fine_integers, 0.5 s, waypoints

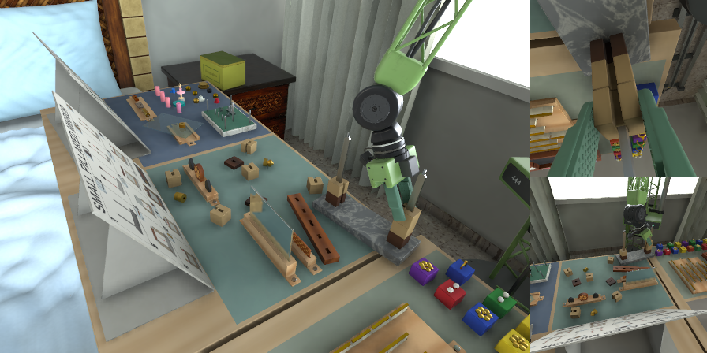R 614 159 98, -33 40 -86, -78 -63 0, 34. Base. Camera 957 686 585, -6 -80 -59, -100 4 4
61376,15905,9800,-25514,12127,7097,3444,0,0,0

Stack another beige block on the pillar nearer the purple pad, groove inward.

61387,15890,9829,-25524,12130,7067,4863,1,5,-1
